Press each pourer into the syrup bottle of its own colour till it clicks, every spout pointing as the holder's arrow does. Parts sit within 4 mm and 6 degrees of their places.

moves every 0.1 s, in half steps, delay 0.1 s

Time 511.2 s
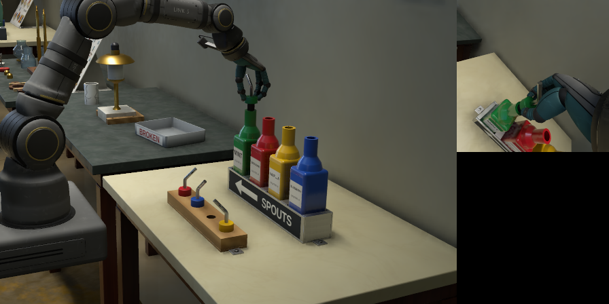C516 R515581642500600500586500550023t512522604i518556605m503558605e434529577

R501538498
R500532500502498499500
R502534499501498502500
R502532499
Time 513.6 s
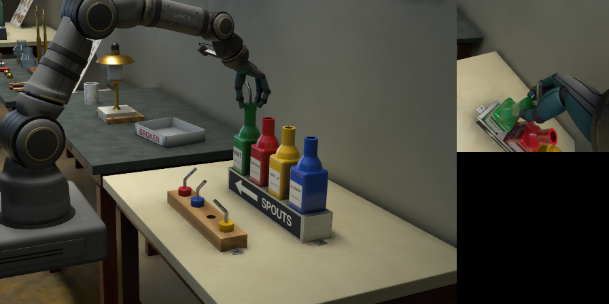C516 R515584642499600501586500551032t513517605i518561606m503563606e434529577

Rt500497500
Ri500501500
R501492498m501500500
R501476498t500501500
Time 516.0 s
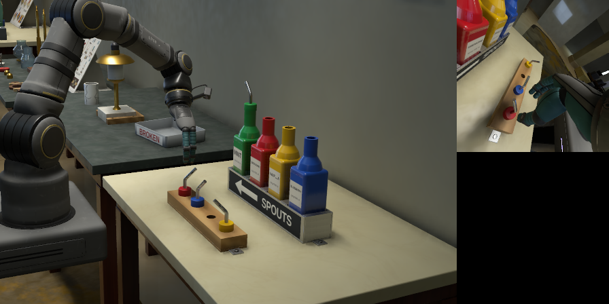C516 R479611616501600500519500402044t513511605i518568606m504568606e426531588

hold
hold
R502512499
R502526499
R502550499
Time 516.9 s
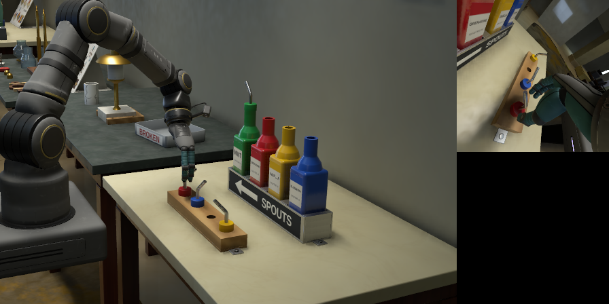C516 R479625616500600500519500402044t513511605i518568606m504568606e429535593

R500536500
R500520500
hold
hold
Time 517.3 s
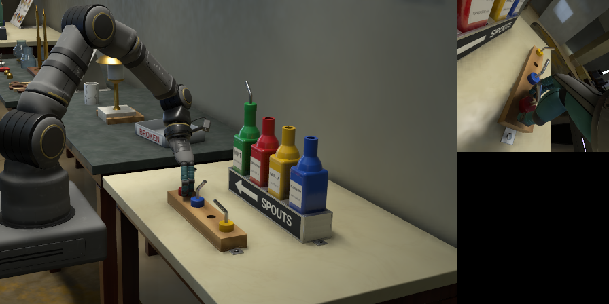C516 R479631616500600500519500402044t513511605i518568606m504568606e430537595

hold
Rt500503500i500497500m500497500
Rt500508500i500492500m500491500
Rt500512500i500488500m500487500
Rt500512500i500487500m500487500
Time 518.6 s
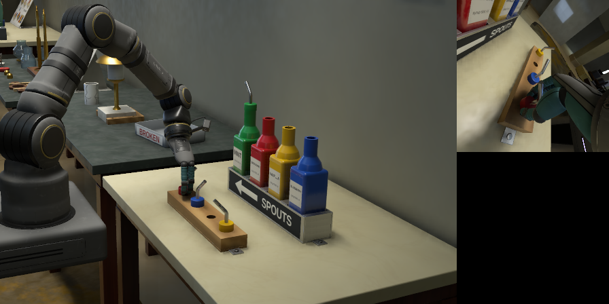C516 R479629616500600500519500402024t513521604i518557605m503558605e429536594

R502452499500498500500
R506430500500490500500
R514412498500476500500
R523404500500452500500
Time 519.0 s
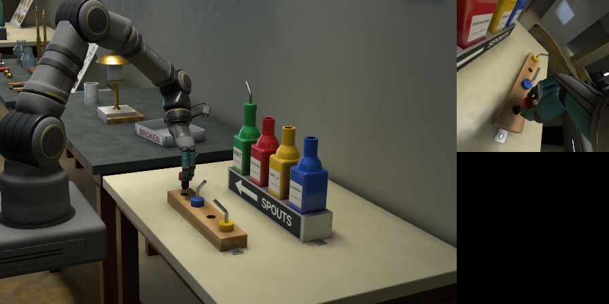C516 R479619616500600500523500403024t512521604i518557605m503558605e428533591

R532406502500430500500
R540410504500416500500t501515496
R549414504499412498500t501517495i499490497m500494498
R557418504499412498500t502519494i499488496m500493498
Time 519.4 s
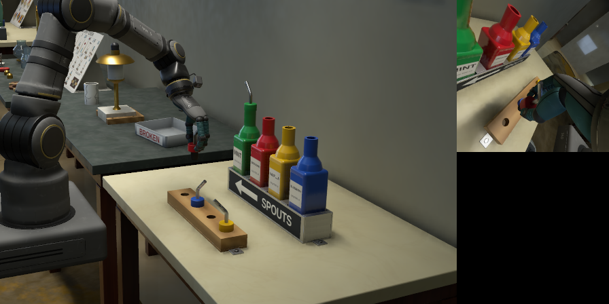C516 R485602617499600500562501422024t512521604i518557605m503558605e422526581

R561422503499412498500t502520494i499487496
R563424504500412500500t502522493i499486496m501491498
R565424504500412500500
R567426505500410500500
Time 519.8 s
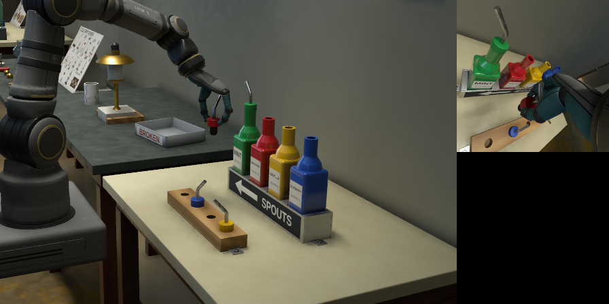C516 R497585618499600500596501473023t512521604i517556605m504558605e418522568

R571432504501410498500
R578440507502412499500
R586452507502416499500
R591478508501428498500
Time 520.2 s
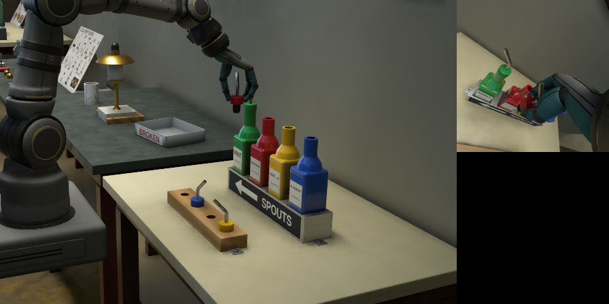C516 R511573619499600499596501528023t512521604i517556605m504557606e421523567

R591504508501446498500
R572520506502470499500
R551522505
R526516504502496499500
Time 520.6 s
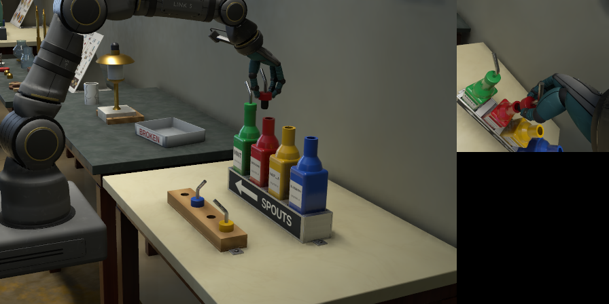C516 R524574620500600499586501550023t512521604i517556605m504557606e431526571

Rt501516496i500490498m500493498
hold
hold
Ri500490497
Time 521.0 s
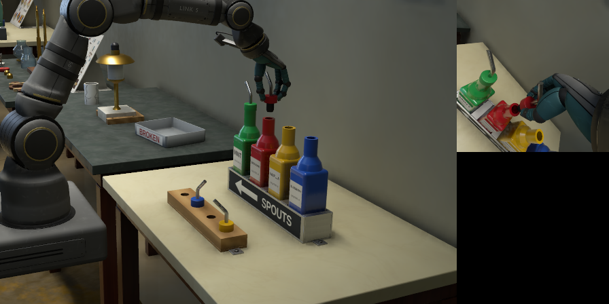C516 R526575621500600500586500551024t512521604i518556606m503557606e434528572

R499504498
R498514501
R499524502
R499530502
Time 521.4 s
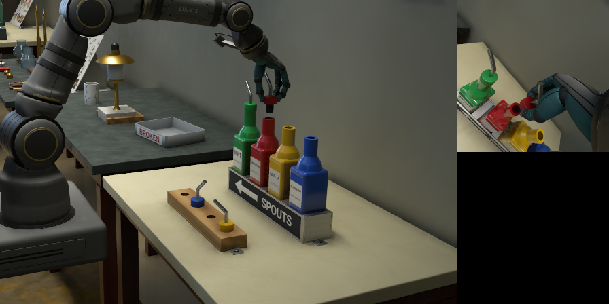C516 R526576621500600500586500551023t512520604i518555605m503557606e433527572

R500532500
R500532500
R500536500
R502538499
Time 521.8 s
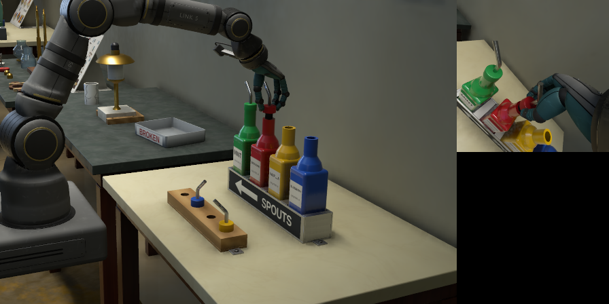C516 R525582621500600500586500551023t512520604i518555605m503557606e434528572

R501538498
R501532498
R499532498t503519495i499490497
R502532499t503521493i499489496m500493497
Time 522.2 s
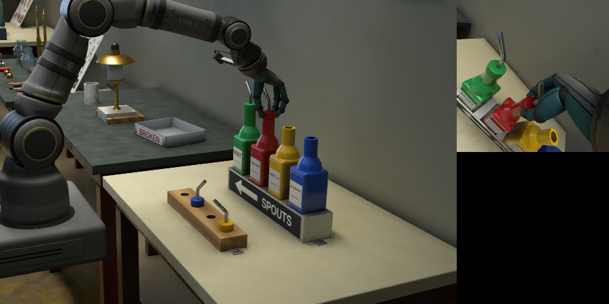C516 R525586621501600500586499551023t512520604i518555605m503557605e434528573

R502524499t503523492i499488496m500492497
R501510498i499487495
R501498498i499487496
R503490497t502522493
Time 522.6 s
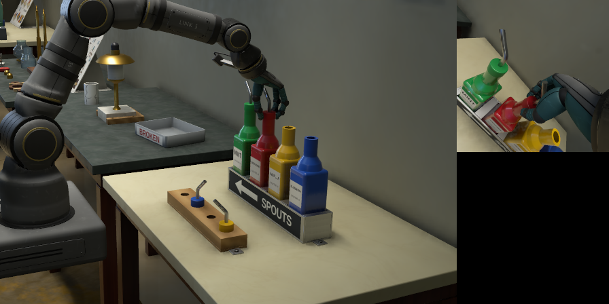C516 R525586621501600500586500551022t513521604i518555605m503557605e434528573

R503488497
R501488498
hold
hold
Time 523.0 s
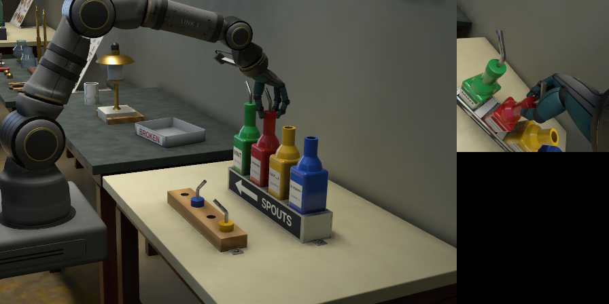C516 R526586621500600500586500551023t513521604i519555605m503558605e434528573

hold
hold
R499498498t502517496i499490497m501493498
R499500498t500506499i500497499m500498499
Rt500499500i500501500m500501500
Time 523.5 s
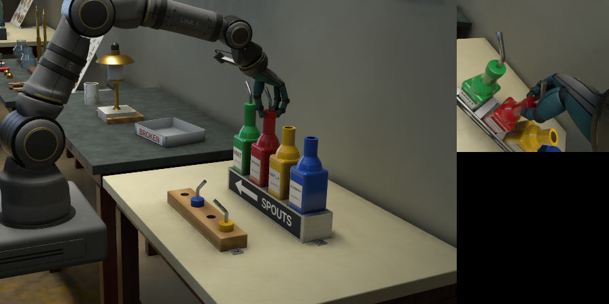C516 R525585621500600500586500551023t513521604i519555605m503558606e434528573

Rt500499500m500501500
Rt500498500i500502500m500502500
Rt500498500i500503500m500502500
Rt500494500i500506500m500505500
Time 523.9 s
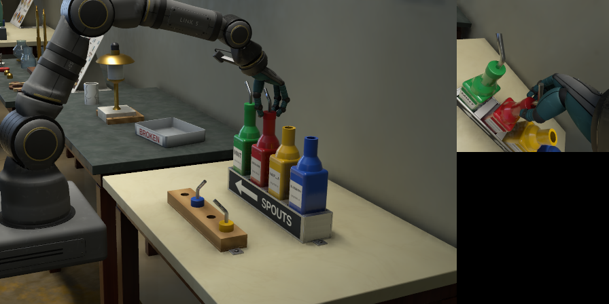C516 R525585621500600500586500551027t513519605i519557605m503560606e434528573

Rt500492500i499511500m500508500
Ri499509500
R500504500i499505500
R500506500
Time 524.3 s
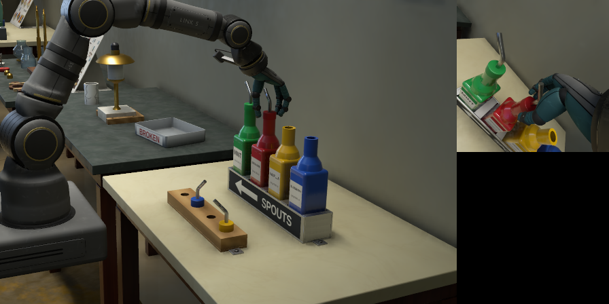C516 R525585621500600500586500551044t513511605i518567605m503568606e434528573

hold
hold
hold
R500486500
R499466498500502500500
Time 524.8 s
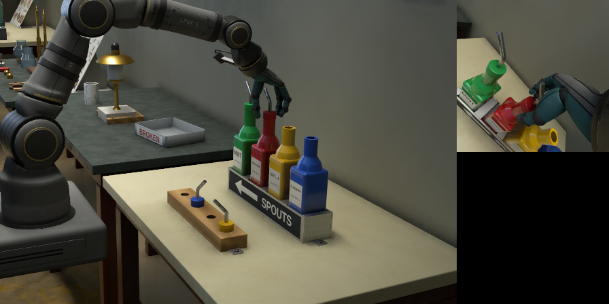C516 R525585621500600500586500551044t513511605i518567605m503568606e434528573

R493434496500514500500
R485414489500530500500
R469424483500552500500
R456450474500572500500
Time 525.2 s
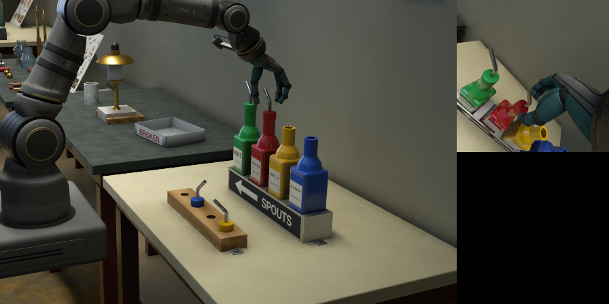C516 R523573620500600500591500541044t513511605i518567605m503568606e429526572

R446482468500584500500
R444502467500588500500
R448518468500590500500
R451530469498590501500
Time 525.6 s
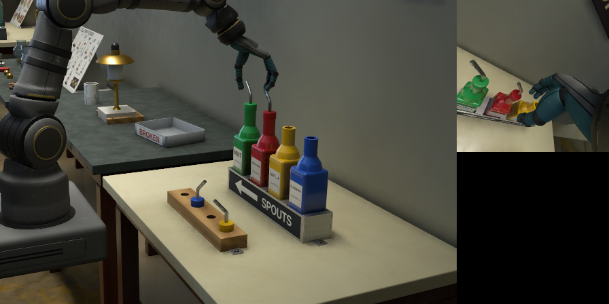C516 R514569615500600501600500490044t513511605i518567605m503568606e422523571

R456542472498590501500
R458548474498588501500
R463554477498588501500
R463556478499588502500
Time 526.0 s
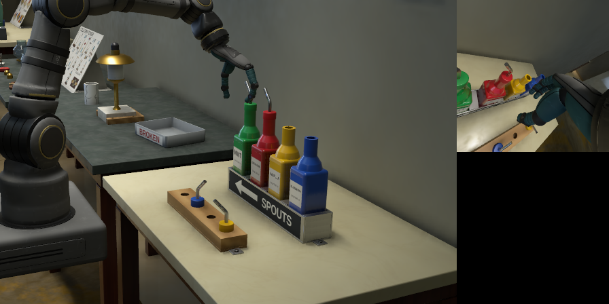C516 R506575610501600501579500439044t513511605i518567605m503568606e422525576

R466560480499590502500e520526553
R468560479499590502500
R468560479499588502500
R470558479500588500500
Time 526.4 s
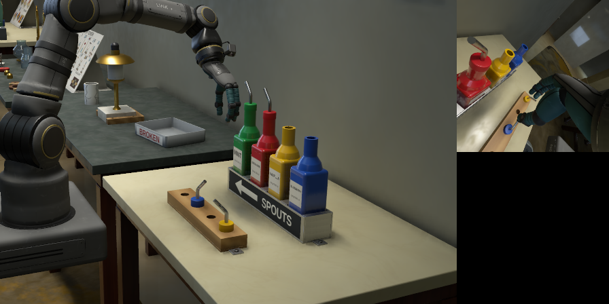C516 R500584607501600500540500408044t513511605i518567605m503568606e425528583

R470558481500588500500
R472558480501588502500
R473560482501588502500
R472562480501584502500
